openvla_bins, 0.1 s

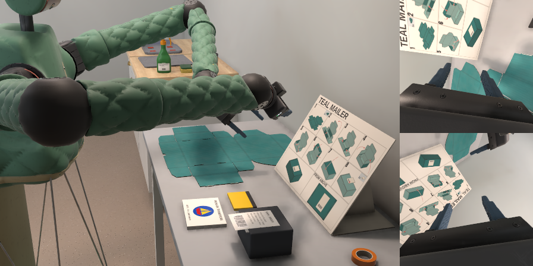R 220 -88 1281, 46 5 89, -52 -80 31, 70. L 171 -25 1530, 72 63 29, -68 72 15, 70. Base. Camera 700, 0 -93 -36

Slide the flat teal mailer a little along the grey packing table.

124 146 126 102 123 120 162 128 136 122 132 135 128 162 128 128 128
